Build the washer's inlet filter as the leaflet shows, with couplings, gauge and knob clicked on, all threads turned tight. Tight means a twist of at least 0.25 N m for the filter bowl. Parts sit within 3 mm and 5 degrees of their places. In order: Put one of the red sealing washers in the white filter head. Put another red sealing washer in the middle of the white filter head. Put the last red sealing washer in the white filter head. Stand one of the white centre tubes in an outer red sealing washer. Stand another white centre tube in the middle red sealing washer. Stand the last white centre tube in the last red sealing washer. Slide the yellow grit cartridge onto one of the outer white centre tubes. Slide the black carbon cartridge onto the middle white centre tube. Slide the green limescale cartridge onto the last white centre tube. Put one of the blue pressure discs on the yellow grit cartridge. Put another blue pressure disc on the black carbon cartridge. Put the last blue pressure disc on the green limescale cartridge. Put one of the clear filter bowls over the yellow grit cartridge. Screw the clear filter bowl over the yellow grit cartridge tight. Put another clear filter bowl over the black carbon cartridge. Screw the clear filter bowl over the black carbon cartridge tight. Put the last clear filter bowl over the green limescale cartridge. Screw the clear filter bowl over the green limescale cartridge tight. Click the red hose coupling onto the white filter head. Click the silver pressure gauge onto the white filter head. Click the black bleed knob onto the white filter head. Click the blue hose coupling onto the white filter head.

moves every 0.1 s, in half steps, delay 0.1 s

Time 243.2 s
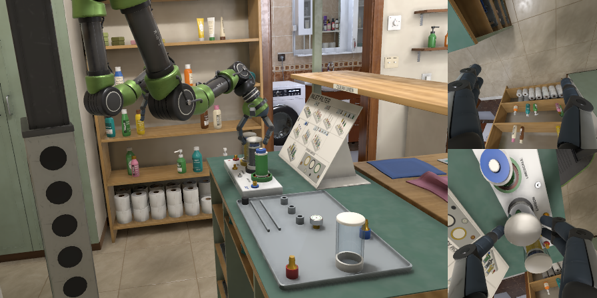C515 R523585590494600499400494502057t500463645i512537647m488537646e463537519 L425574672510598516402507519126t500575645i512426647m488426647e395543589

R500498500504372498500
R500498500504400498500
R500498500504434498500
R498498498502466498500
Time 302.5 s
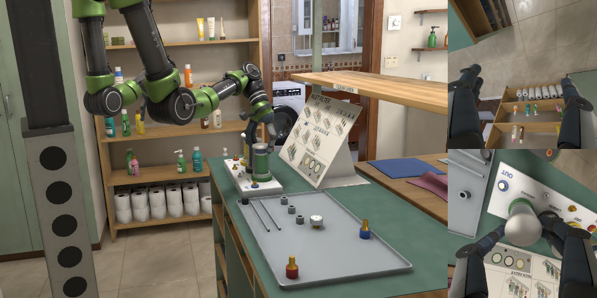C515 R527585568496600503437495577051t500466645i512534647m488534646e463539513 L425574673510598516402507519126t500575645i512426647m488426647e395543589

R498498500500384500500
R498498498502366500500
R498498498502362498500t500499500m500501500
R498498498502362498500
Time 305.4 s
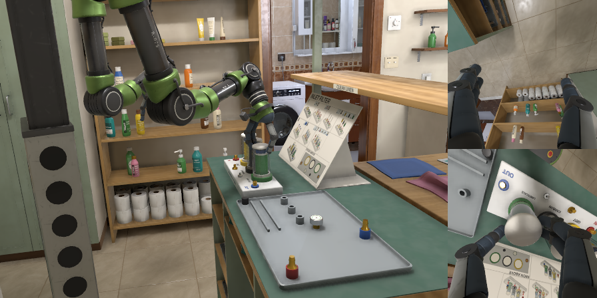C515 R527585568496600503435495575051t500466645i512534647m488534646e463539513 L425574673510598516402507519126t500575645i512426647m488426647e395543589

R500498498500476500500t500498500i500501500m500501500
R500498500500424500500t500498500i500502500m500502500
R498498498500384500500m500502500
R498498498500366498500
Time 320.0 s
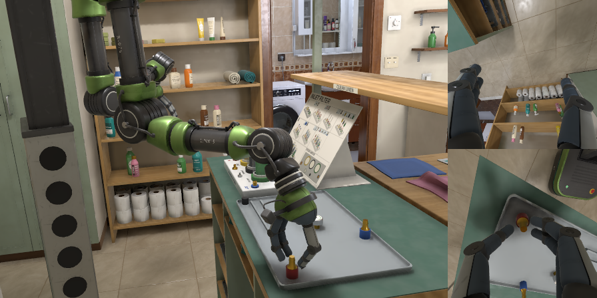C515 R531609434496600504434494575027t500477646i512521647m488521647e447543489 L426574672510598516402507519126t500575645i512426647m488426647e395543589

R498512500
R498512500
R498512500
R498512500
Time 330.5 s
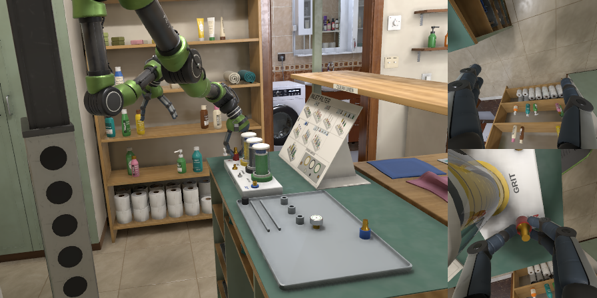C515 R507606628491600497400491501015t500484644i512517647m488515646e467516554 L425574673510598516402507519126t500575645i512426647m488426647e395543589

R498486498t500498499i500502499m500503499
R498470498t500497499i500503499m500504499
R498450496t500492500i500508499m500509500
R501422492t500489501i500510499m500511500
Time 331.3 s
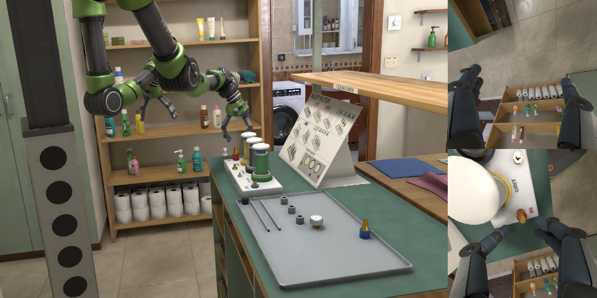C515 R508588627491600498400491502039t500472645i512528647m488527646e465522547 L425574673510598516402507519126t500575645i512426647m488426647e395543589

R520382432498510500500
R529400408498512500500
R536420391498514500500
R540446377498516500500
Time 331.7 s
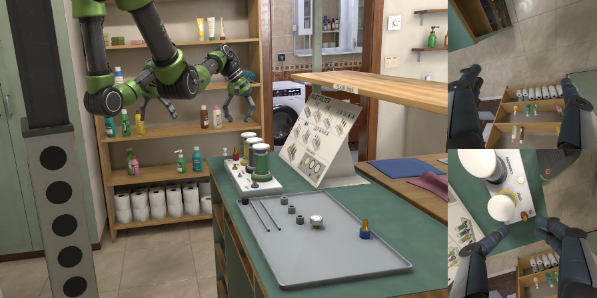C515 R510570619492600499401492506041t500471645i512529647m488528646e465527540 L425574673510598516402507519126t500575645i512426647m488426647e395543589

R542470367498518500500
R545494364498520498500
R545510364498520498500
R545524366498518498500
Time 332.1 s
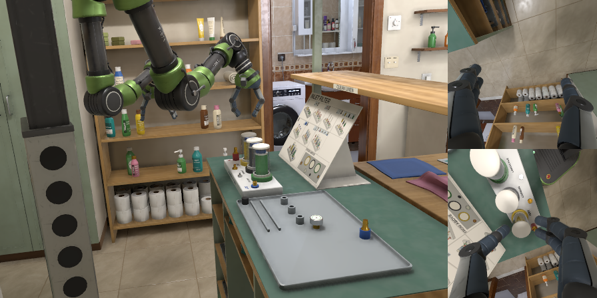C515 R518561596492600500402492516041t500471645i512529647m488528646e466533528 L425574673510598516402507519126t500575645i512426647m488426647e395543589

R542532367498518498500
R542540369498518498500
R542546371498518498500
R540552373498518498500
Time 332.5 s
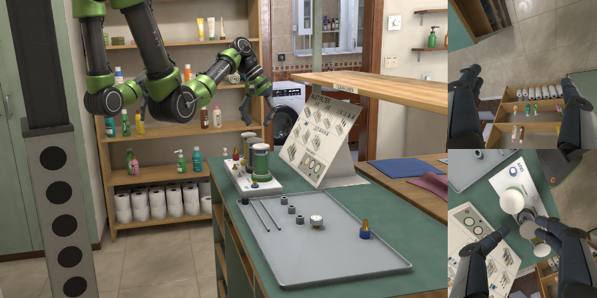C515 R525565577493600500404493526041t500471645i512529647m488528646e463539514 L425574673510598516402507519126t500575645i512426647m488426647e395543589

R540556375498518498500
R540558375500516498500
R540558375500516498500
R540558377500516498500
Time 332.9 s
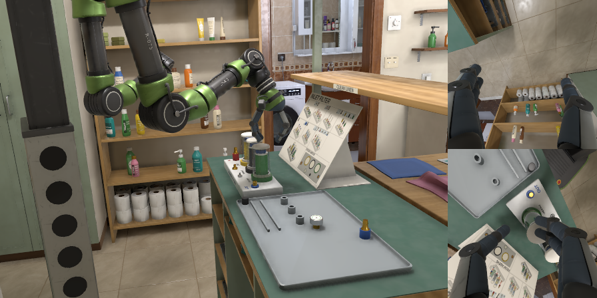C515 R533575553494600501407494537041t500471645i512529647m488528646e458542503 L425574672510598516402507519126t500575645i512426647m488426647e395543589

R540558377498518498500
R540558377498518498500
R540558377498518498500
R540558377500516496500
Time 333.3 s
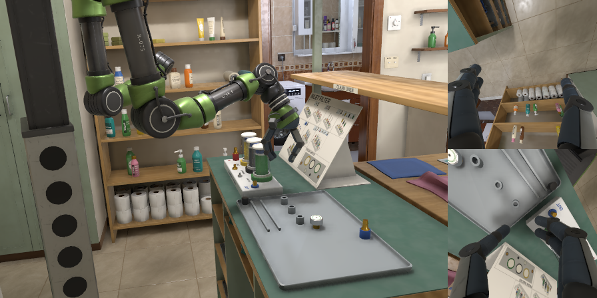C515 R539584535494600501411494545041t500471645i512529647m488528646e454543496 L425574672510598516402507519126t500575645i512426647m488426647e395543589

R538558377500516496500
R538558377500516496500
R539558379498518498500
R539556385498516498500
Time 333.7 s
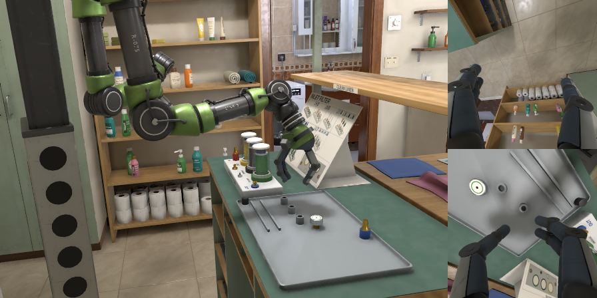C515 R547596512495600502416495554041t500471645i512529647m488528646e453543493 L425574672510598516402507519126t500575645i512426647m488426647e395543589

R536550393498516498500
R528542410500512498500
R520530432500510498500
R512518459
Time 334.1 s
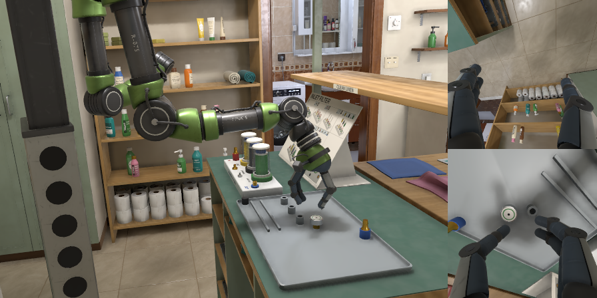C515 R553604495496600503421495561041t500471645i512529647m488528646e456543492 L426574672510598516402507519126t500575645i512426647m488426647e395543589

R506508480
hold
L498500500
hold
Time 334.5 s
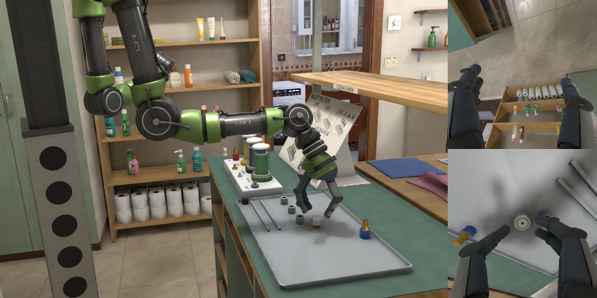C515 R555607488497600503423495564041t500471645i512529647m488528646e457543492 L425574672510598516402507519126t500575645i512426647m488426647e395543589

hold
R498502500
R498506500
R498510500
R498512500
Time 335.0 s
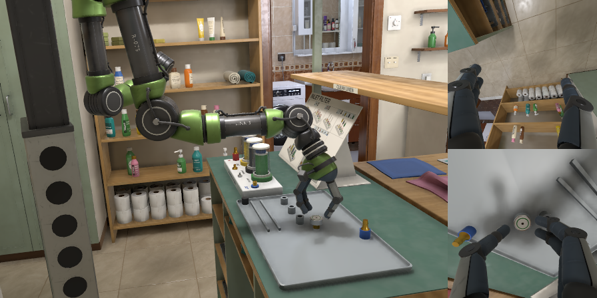C515 R555608488497600503423496564041t500471645i512529647m488528646e457543492 L426574672510598516402507519126t500575645i512426647m488426647e395543589

R498512500
R498512500
R498512498
R498514498
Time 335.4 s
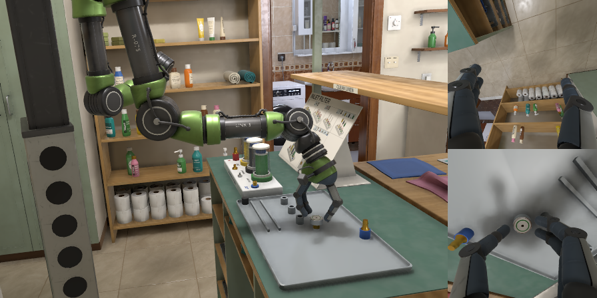C515 R555610488497600503423496564041t500471645i512529647m488528646e458543492 L426574672510598516402507519126t500575645i512426647m488426647e395543589

R498514498
R498514500
R498510500
hold
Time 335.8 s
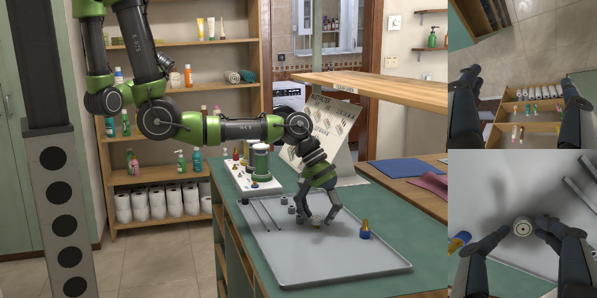C515 R555613488497600503423496564041t500471645i512529647m488528646e458543492 L426574672510598516402507519126t500575645i512426647m488426647e395543589

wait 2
Rt500504500i500496500m500496500
Rt500505500i500495500
Rt500505500i500495500m500496500
Rt500505500i500495500m500496500
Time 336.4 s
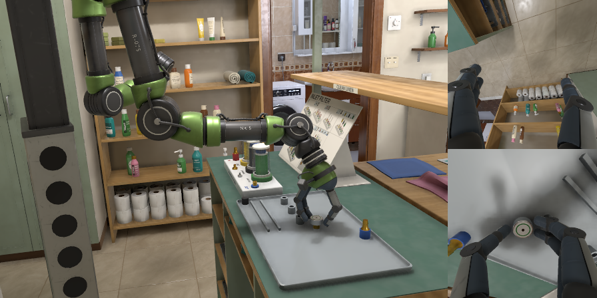C515 R555613488497600503423496564035t500473645i512526647m488526646e458543492 L426574672510598516402507519126t500575645i512426647m488426647e395543589

Rt500505500i500495500m500496500
Rt500505500i500495500m500496500
Rt500500499i500499500m500496500
Rt500504499i500497499m500498500
Rt500512496i500491497m500493498
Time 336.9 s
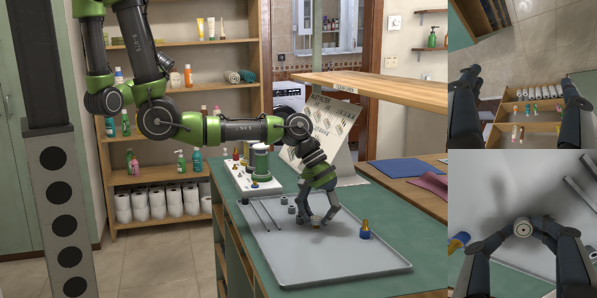C515 R555613488497600503423496564027t500478646i512522647m488522647e458543492 L426574672510598516402507519126t500575645i512426647m488426647e395543589

Rt500519493i500486495m500488496
R500496500t500520492i500485495m500486495
R498478504i500484495m500485495
R497456512500498500500t500518493i500483494
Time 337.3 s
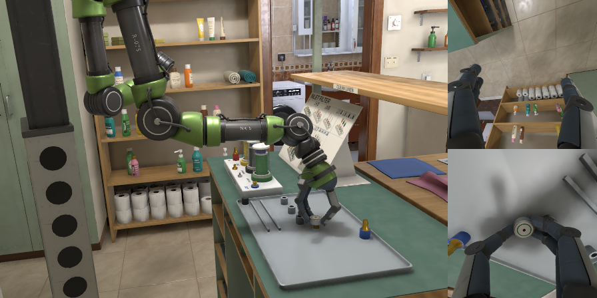C515 R555613488497600503423496564024t500480645i512521647m488521647e458543492 L426574672510598516402507519126t500575645i512426647m488426647e395543589

R492434537500492500500
R490422565500488500500
R483422591500482500500
R480426607500480500500
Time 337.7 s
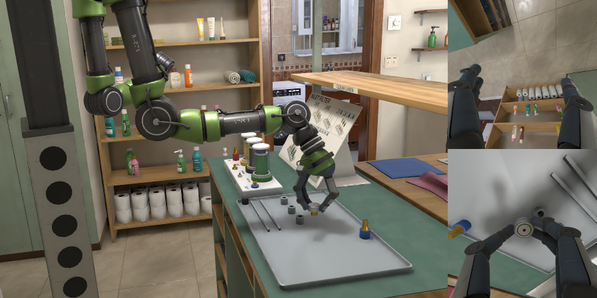C515 R554604494497600503421496561024t500480645i512521647m488521647e456543492 L426574672510598516402507519126t500575645i512426647m488426647e395543589

R477432614500476500500
R473436618500476500500
R469442620500476500500
R465444619502476500500
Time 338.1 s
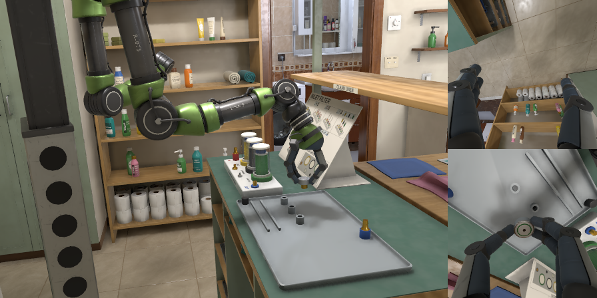C515 R551592512497600501414497550024t500480645i512521647m488521647e455543494 L426574672510598516402507519126t500575645i512426647m488426647e395543589

R461448621502474500500
R459450621502474502500
R455452620500474502500
R451452618500474502500
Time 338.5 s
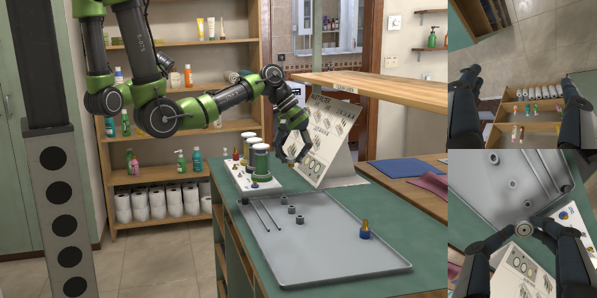C515 R545583533497600501407497537024t500480645i512521647m488521647e456543497 L426574672510598516402507519126t500575645i512426647m488426647e395543589

R447454616502474500500
R443456615502474500500
R439460615502474500500
R435462614502474502500
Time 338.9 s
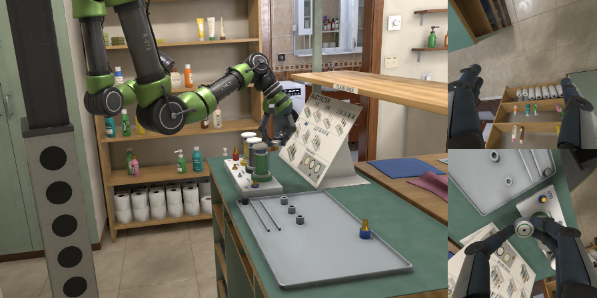C515 R537576553497600500403497523024t500480645i512521647m488521647e458542502 L426574673510598516402507519126t500575645i512426647m488426647e395543589

R431470612502474502500
R427474612502474502500
R424486609500474500500
R420496609500474500500
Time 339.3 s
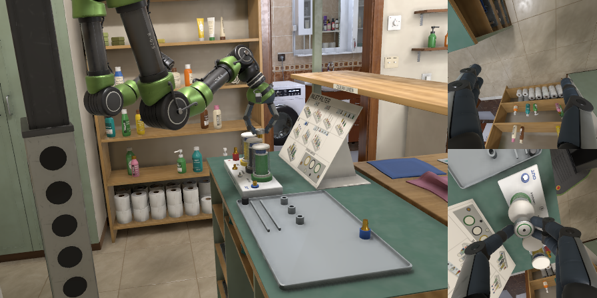C515 R525570573497600500400497508024t500480645i512521647m488521647e459541509 L425574673510598516402507519126t500575645i512426647m488426647e395543589

R418516603500474502500t500517494m500484494
R421536595502476502500
R433568576502480502500
R448594557502486500500
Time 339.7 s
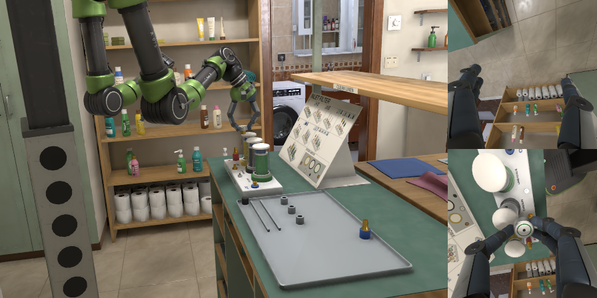C515 R512572591496600499400496492024t500480645i512521646m488520646e458539516 L425574673510598516402507519126t500575645i512426647m488426647e395543589

R467610531502492500500
R483610512
R494596501
R498574496
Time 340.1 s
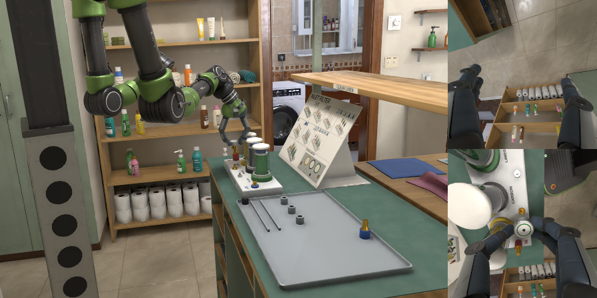C515 R505587599496600498401496486024t500480645i512521646m488520646e456539518 L425574673510598516402507519126t500575645i512426647m488426647e395543589

R500544496
hold
hold
hold
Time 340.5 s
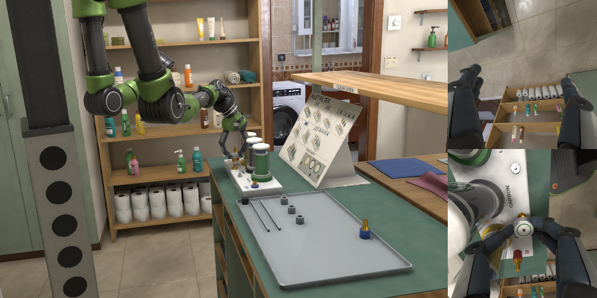C515 R505599599496600499401496486024t500480645i512521646m488520646e456539517 L425574673510598516402507519126t500575645i512426647m488426647e395543589

hold
hold
hold
hold
R500498496
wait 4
R500502496
R500506496502498502500
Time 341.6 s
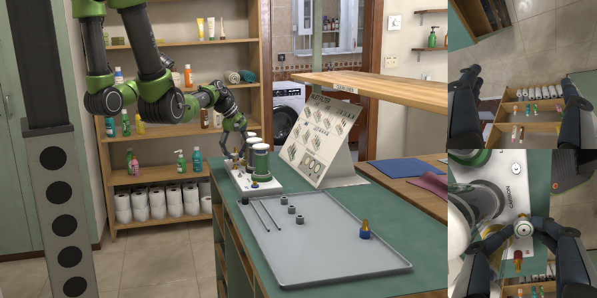C515 R505599599496600499401496486024t500480645i512521646m488520646e456539517 L425574673510598516402507519126t500575645i512426647m488426647e395543589

R500510496
R500512498502500504500
R498512498
R500512500
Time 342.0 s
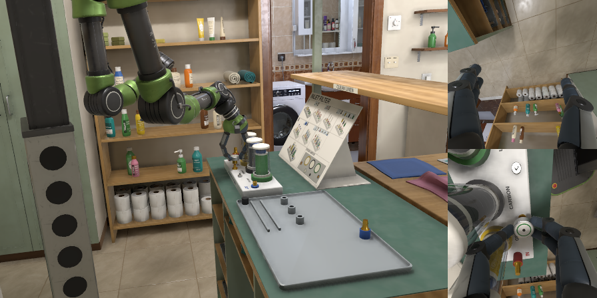C515 R505601598495600500401495485024t500480645i512521646m488520646e456539517 L425574673510598516402507519126t500575645i512426647m488426647e395543589

R500512498
R500512498
R498512496
R500512498
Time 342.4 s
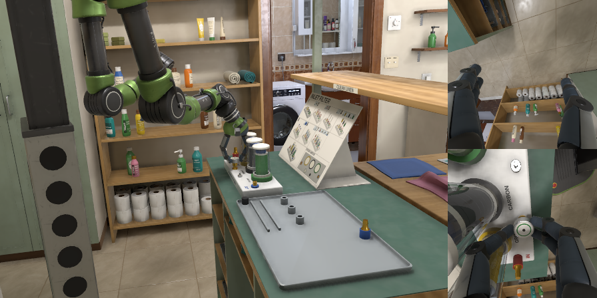C515 R505603599494600500401494486024t500480645i512521646m488520646e457539517 L425574673510598516402507519126t500575645i512426647m488426647e395543589

R500510498
R500512498
R498512496
R498514496
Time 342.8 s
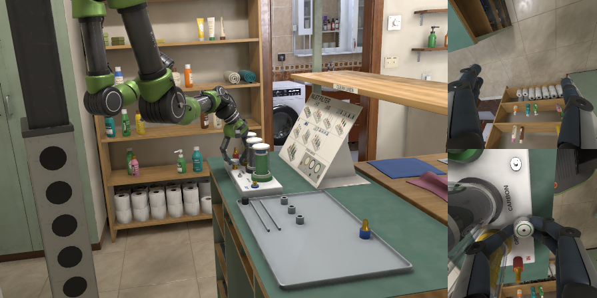C515 R505605599494600500401494486024t500480645i512521646m488520646e457539517 L425574673510598516402507519126t500575645i512426647m488426647e395543589

R500518496
R500522496
R498526496
R500528496t500518493i500484495m500486496
